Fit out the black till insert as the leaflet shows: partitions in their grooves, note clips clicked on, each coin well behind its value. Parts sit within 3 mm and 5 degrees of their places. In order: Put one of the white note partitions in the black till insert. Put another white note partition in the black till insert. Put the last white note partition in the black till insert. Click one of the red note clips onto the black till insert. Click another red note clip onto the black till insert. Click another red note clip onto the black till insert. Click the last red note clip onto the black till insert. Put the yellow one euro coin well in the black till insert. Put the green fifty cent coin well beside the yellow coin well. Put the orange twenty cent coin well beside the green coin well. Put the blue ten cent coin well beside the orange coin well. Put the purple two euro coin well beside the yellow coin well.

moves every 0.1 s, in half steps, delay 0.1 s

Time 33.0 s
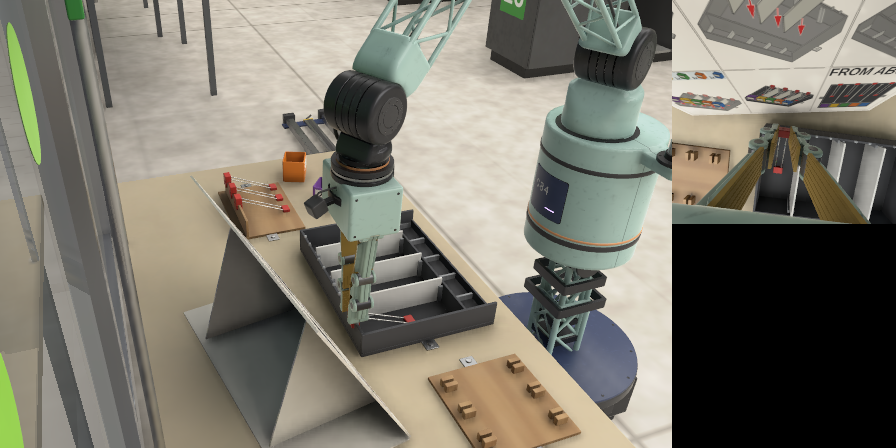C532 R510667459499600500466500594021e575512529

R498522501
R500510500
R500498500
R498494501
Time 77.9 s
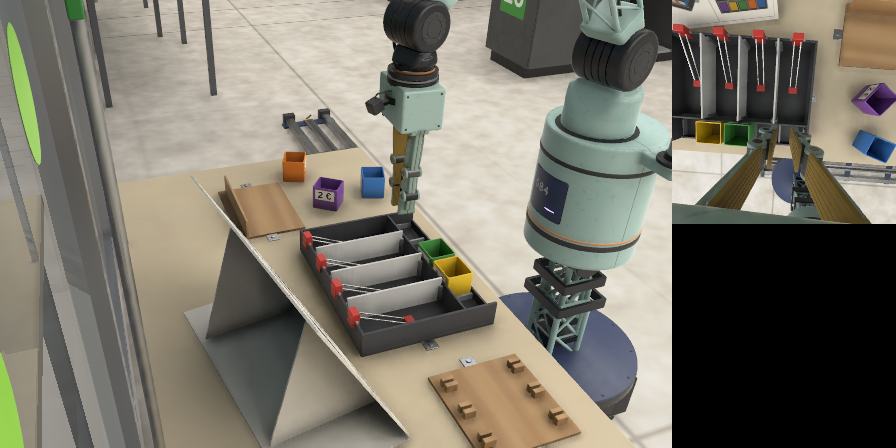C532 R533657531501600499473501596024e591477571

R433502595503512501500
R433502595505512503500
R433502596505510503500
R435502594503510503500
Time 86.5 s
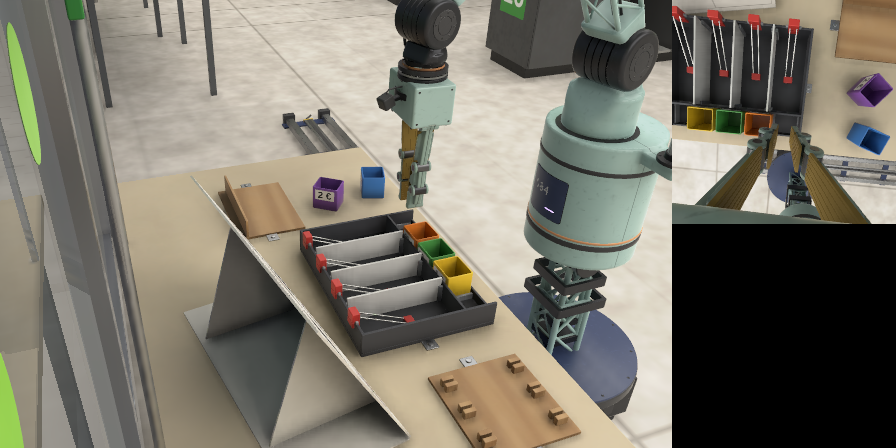C532 R539657538499600499470501596024e593474574

R470500605502516499500
R472500604504516499500
R471500603504516501500
R469502603504516501500
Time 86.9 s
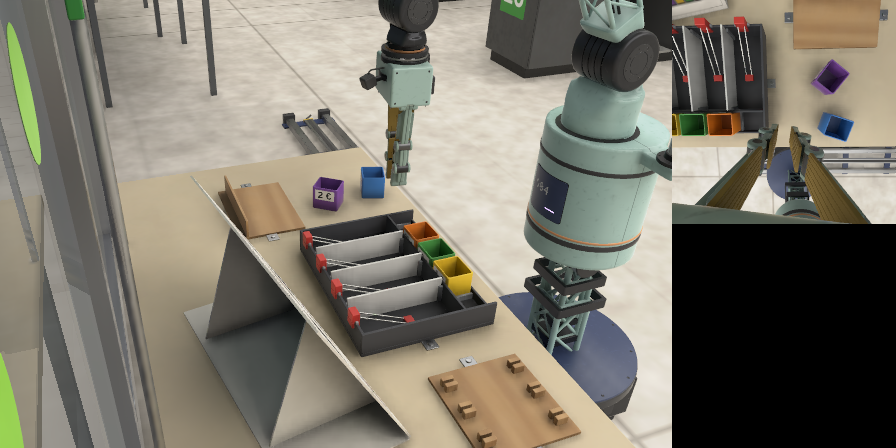C532 R533657559500600498481502598024e590472586

R471500607504516501500
R470502605504516501500
R471504603504516501500
R475508589504512501500
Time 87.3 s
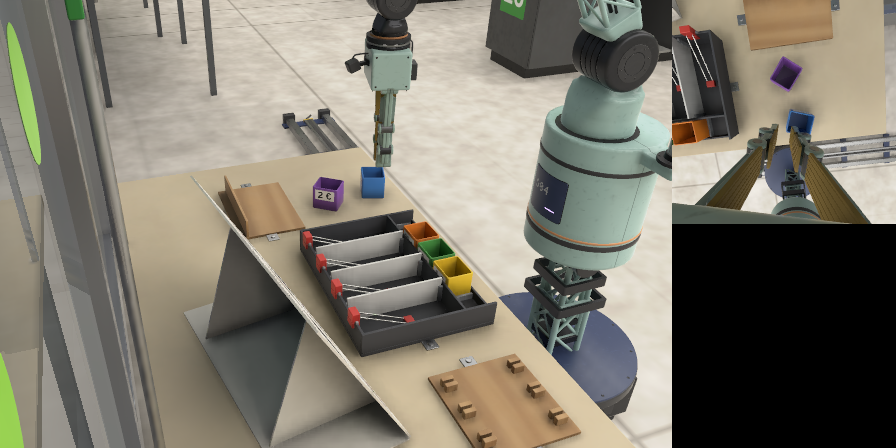C532 R527657580500600498493502600024e586472598

R479514570
R487514542505502503500
R494508519
hold
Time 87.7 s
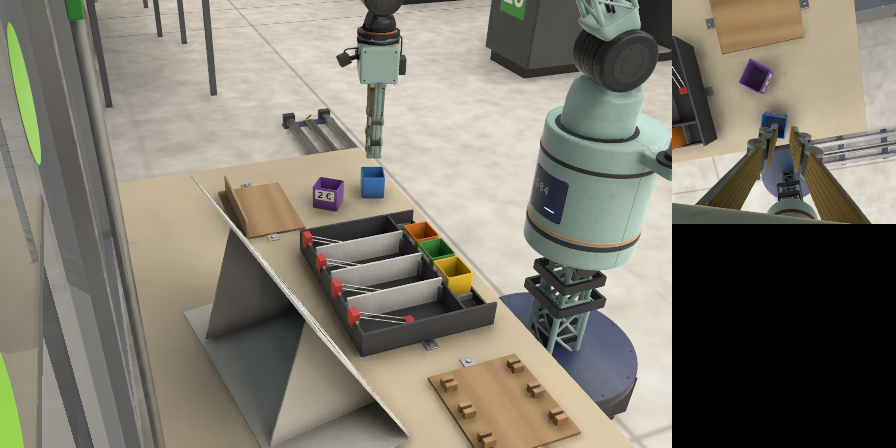C532 R524659592500600498497502600024e582473606

R500500500504500501500
hold
hold
R500522500
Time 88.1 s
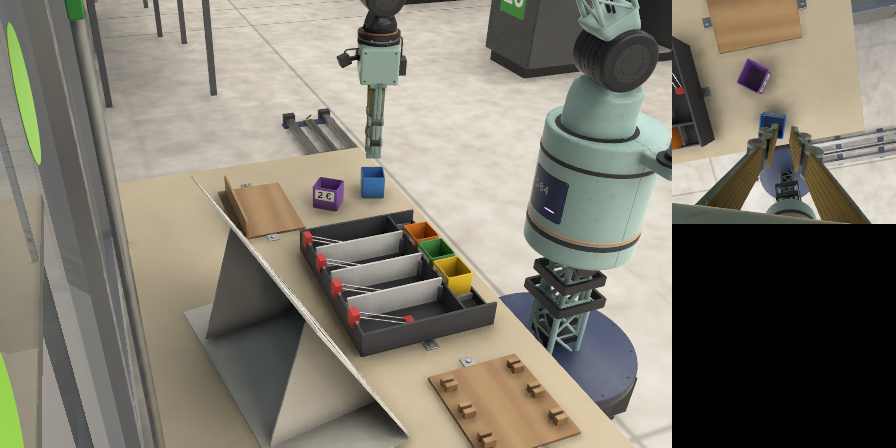C532 R524659593500600500497500600024e582473605

R500544500
R497558499500498500500
R500548500
R500528500
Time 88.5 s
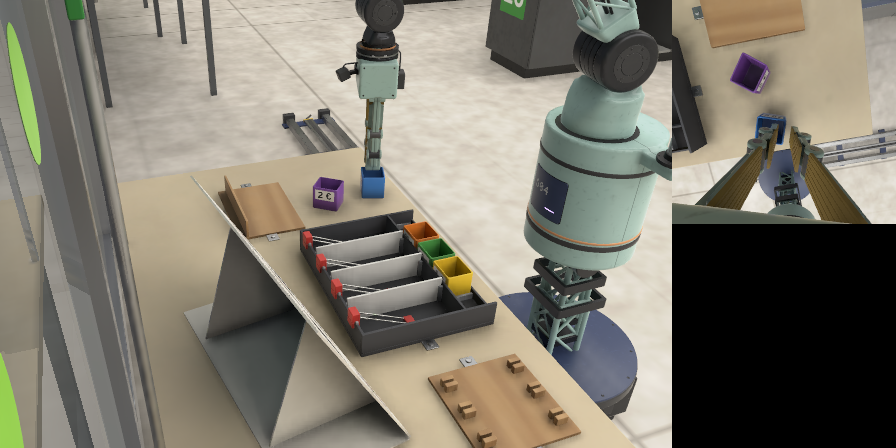C532 R523666593500600500497500600024e576477604

R500510500
hold
R500500500500500500476
hold
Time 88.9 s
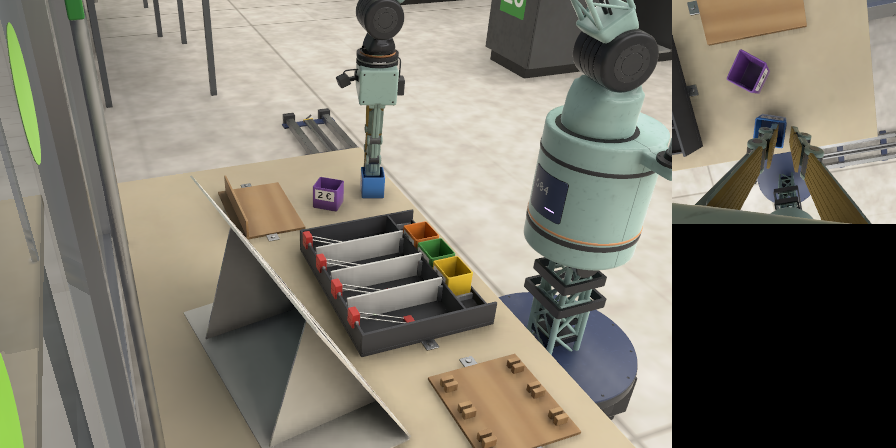C532 R523670592500600500496500600024e573479603

hold
hold
hold
hold
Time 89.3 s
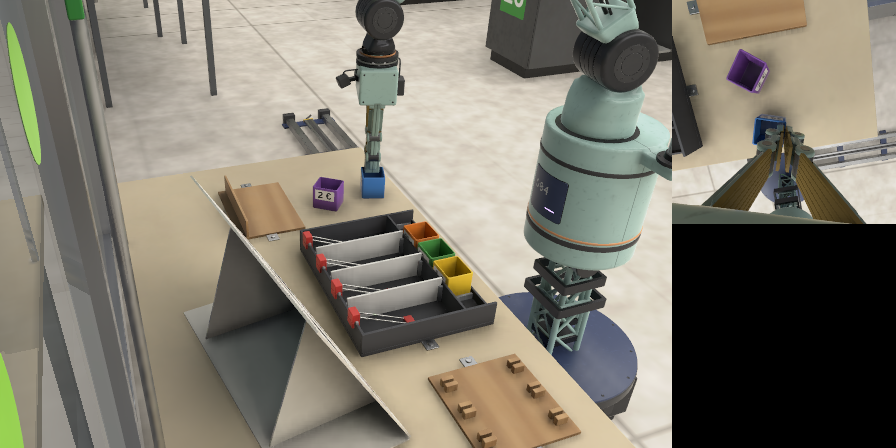C532 R523670592500600500496500600002e573479603

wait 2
R500474500
R501444497
R504414492
R506410479500498500500
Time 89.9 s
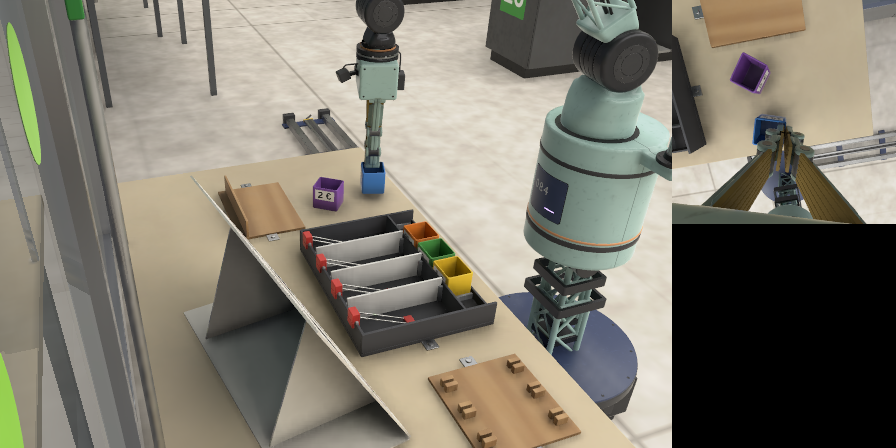C532 R523665592500600500496500600002e577476604

R514430447501490497500
R521460413499482498500
R525488394499480498500
R529498393499480498500
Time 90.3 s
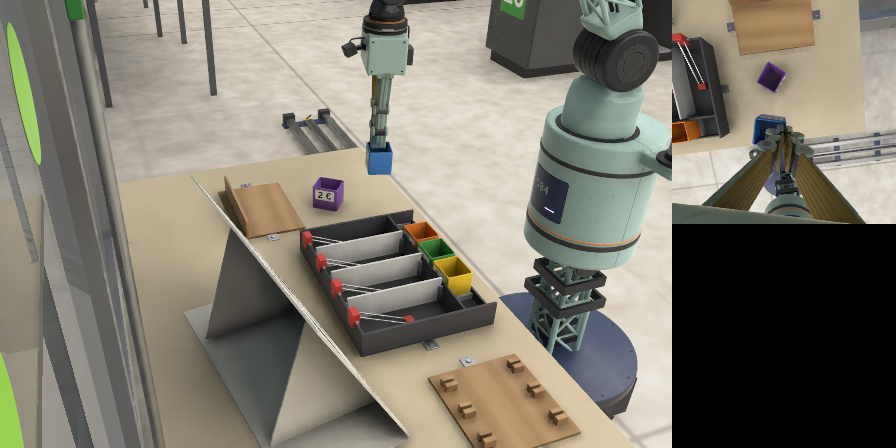C532 R526651582499600501490499600002e591469601

R529502391496480499500
R528502389496480499500
R531500390495478497500
R528504396495480497500
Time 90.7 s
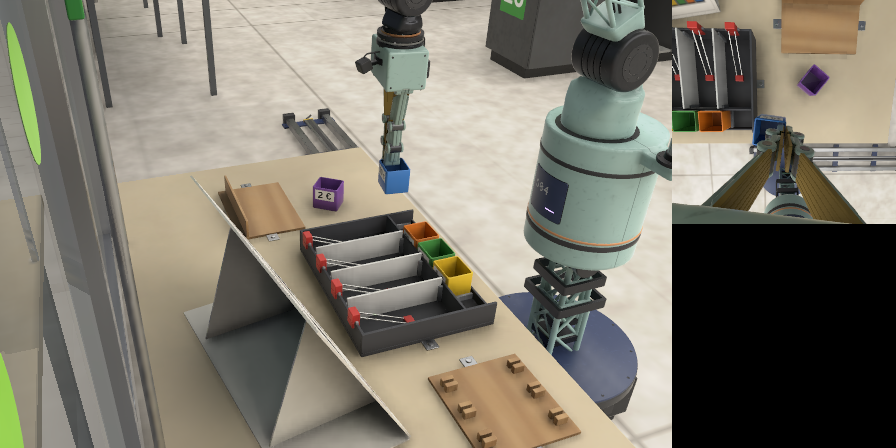C532 R532650561499600502476498597002e594469589

R522518421495486497500
R514526447495490497500
R506522475
R504508492
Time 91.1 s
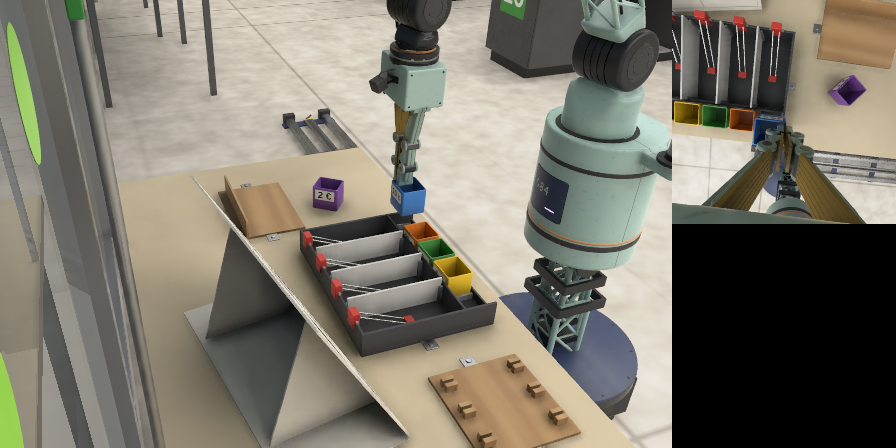C532 R536653544500600502466498594002e594472579

hold
R500502500498500501500
hold
hold
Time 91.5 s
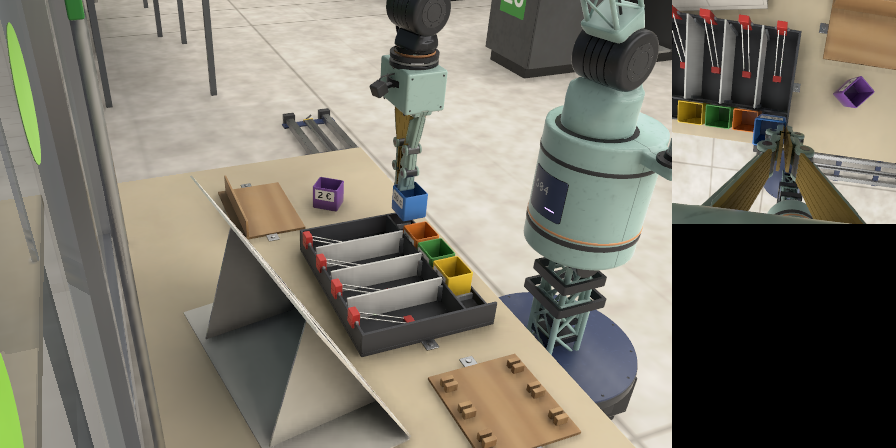C532 R537654543500600500465500594002e594472579

R499520498
R499538498
R497546499
R496536499
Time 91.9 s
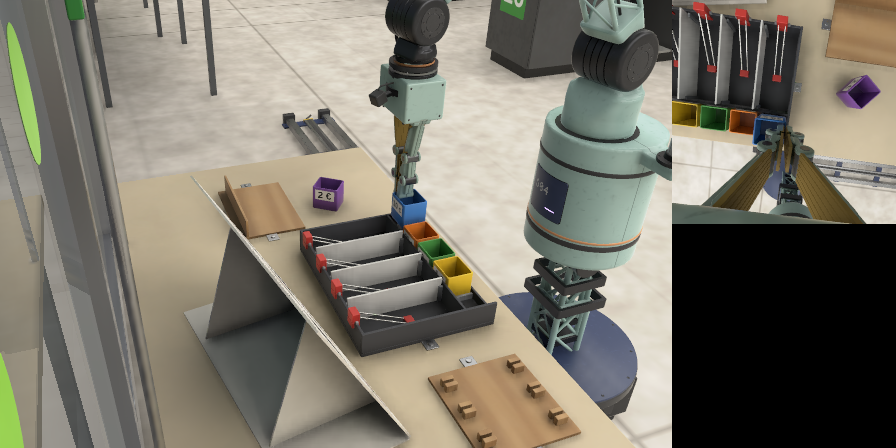C532 R537659543500600500465500594002e591474577

R496532499
R497532499
R500526500
R500524500
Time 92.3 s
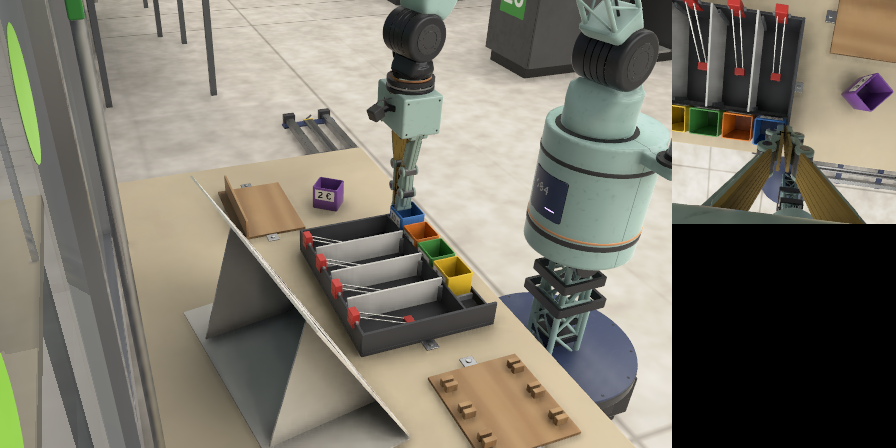C532 R536666542500600500465500594002e585478574

R500514500
hold
hold
hold
R500502500500500500512
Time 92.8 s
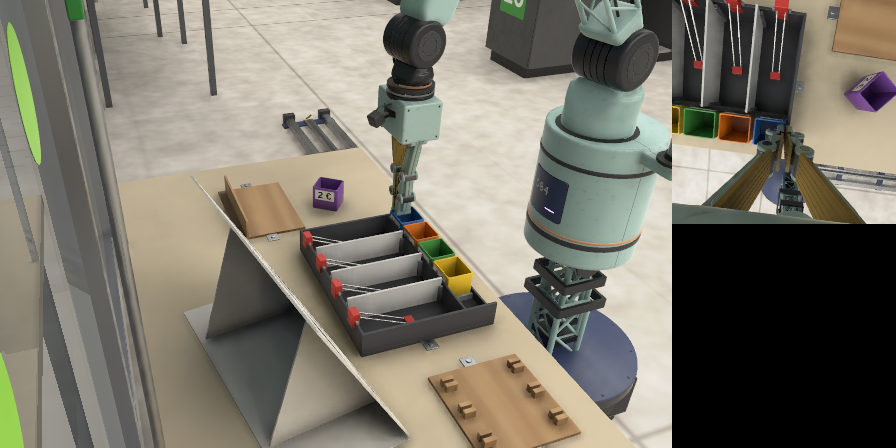C532 R536668543500600500465500594002e584480573

hold
hold
hold
R500486500
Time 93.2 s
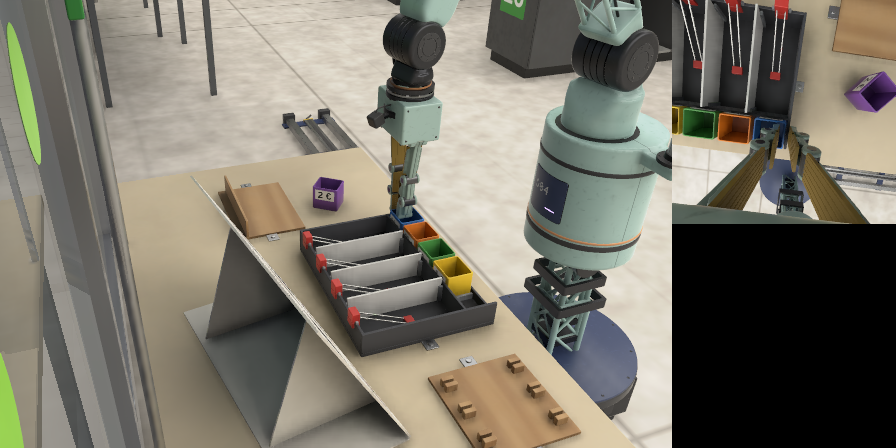C532 R536669542500600500465500594018e583480573

R498462501
R492446507500494500506
R480448517500484500500
R470464525500474500500
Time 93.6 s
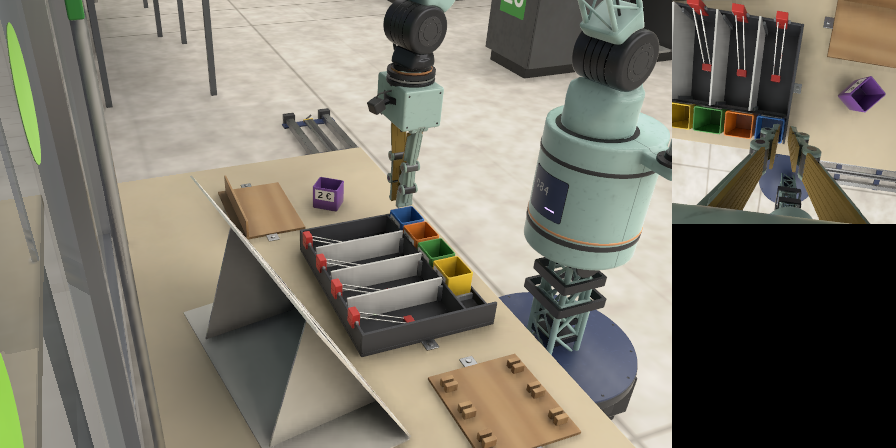C532 R535661543500600500462500593018e588477576

R466480531500468500500
R462494532502464499500
R459500535502462499500
R459500535502462499500
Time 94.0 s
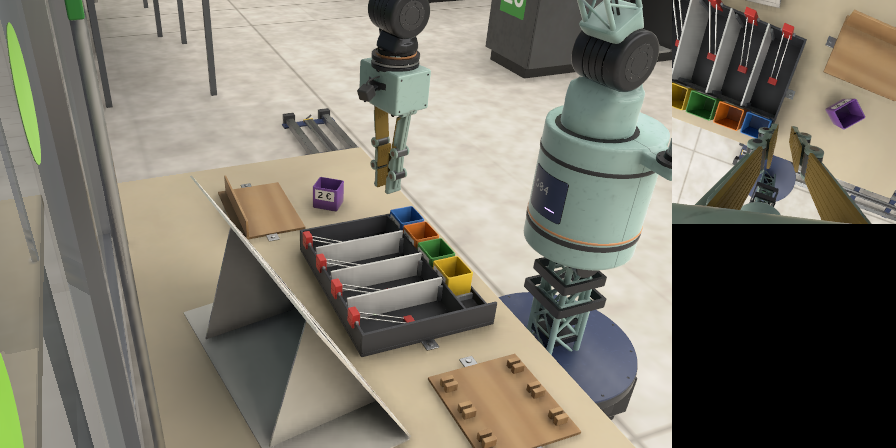C532 R528657550500600499442501581024e587475582

R460500537501464502500
R459500535501464502500
R457500536501462502500
R459500535503462501500
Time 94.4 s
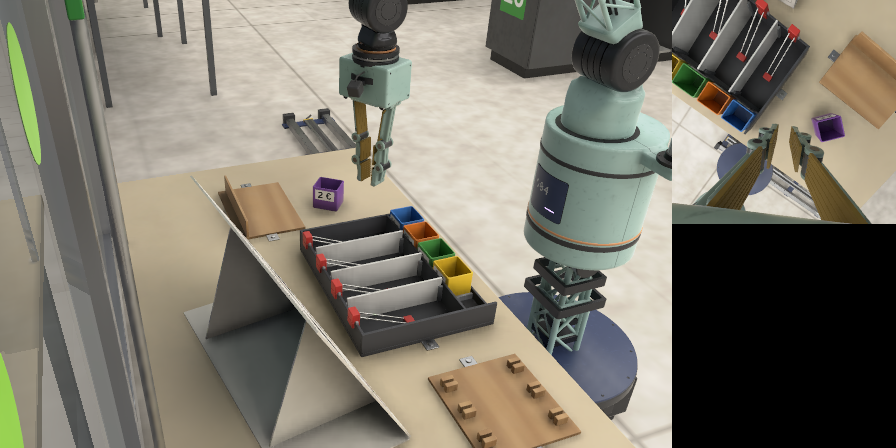C532 R519657557501600499422501562024e583476586

R461500534503464501500
R464500531501464504500
R466504531501464502500
R468508530501472502500
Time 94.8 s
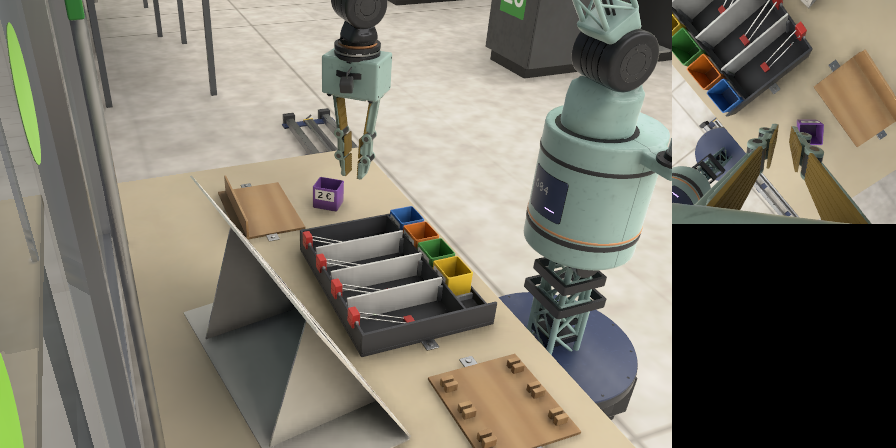C532 R511657564501600499408501539024e578478590

R464514531
R470514525
R484506514
hold
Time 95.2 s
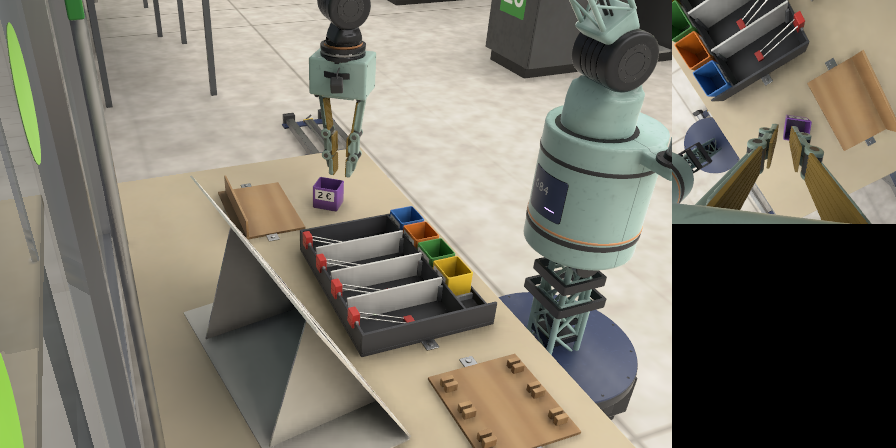C532 R505659570501600499405501531024e573481593

hold
hold
R502522499
R501544497502498499500
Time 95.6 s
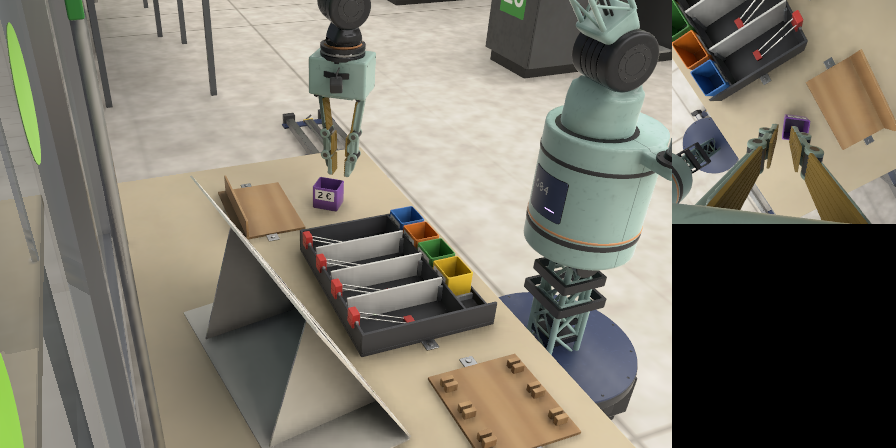C532 R505659570500600499405500531024e573481593

R499558498
R499548498
R502528499499500503500
hold
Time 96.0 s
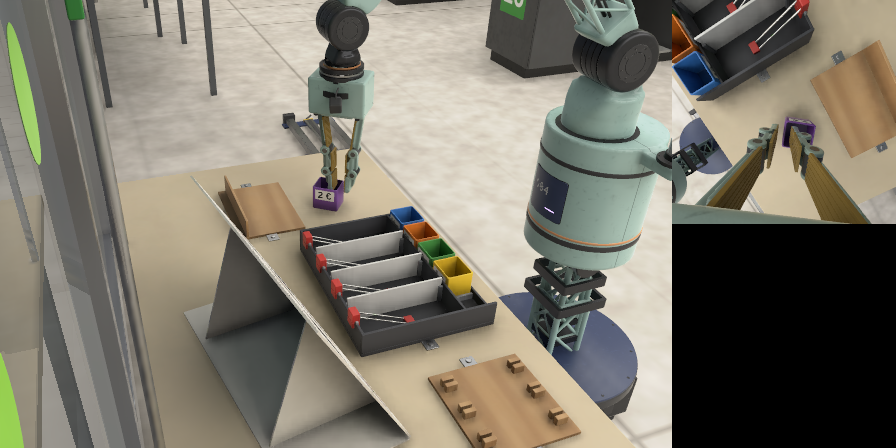C532 R505670569501600500405501530024e566486590

hold
R498500501500500500476
hold
hold
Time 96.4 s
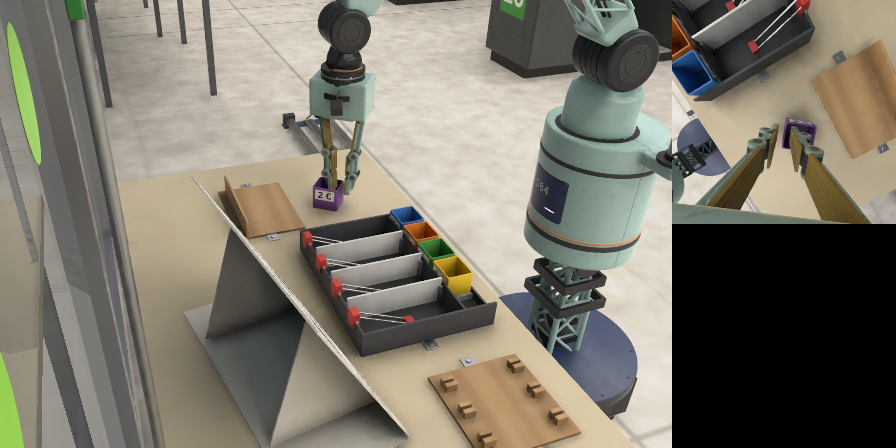C532 R505670569500600500405500530024e566486590

hold
hold
hold
hold
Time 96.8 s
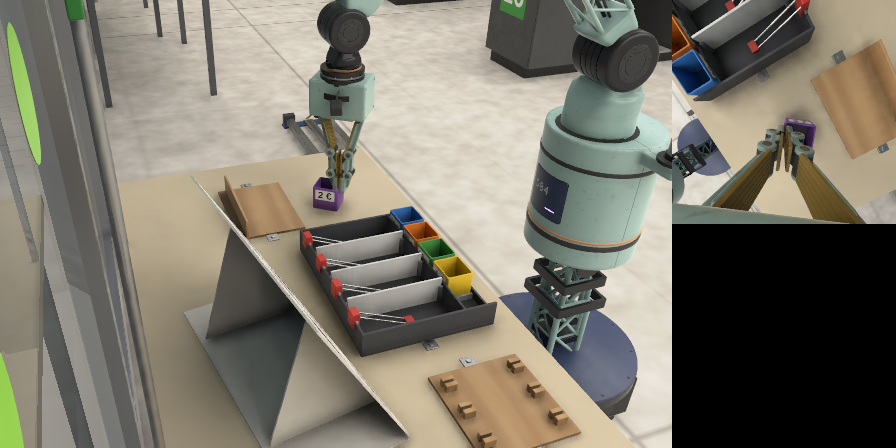C532 R505670569500600500405500530002e566487590

hold
R500470500
R501440497
R507410489
R514410474500504500500
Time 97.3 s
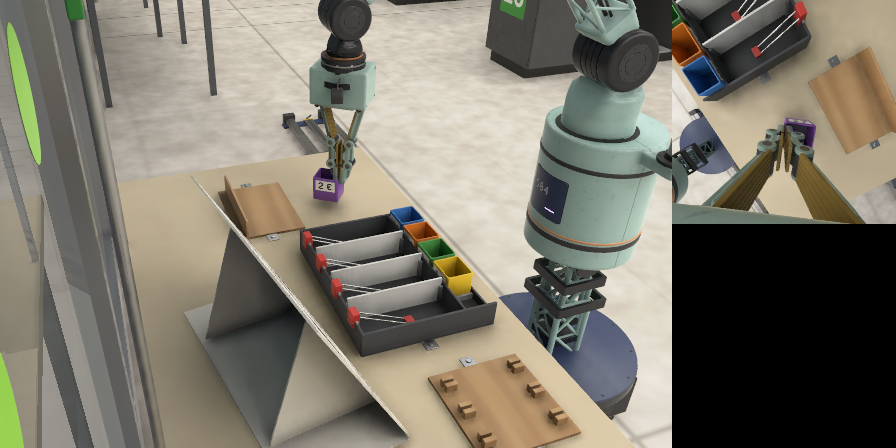C532 R505662569500600500405500530002e570483591

R535432446501514497500
R548464418499524498500
R555492401501526497500
R561498399499526498500
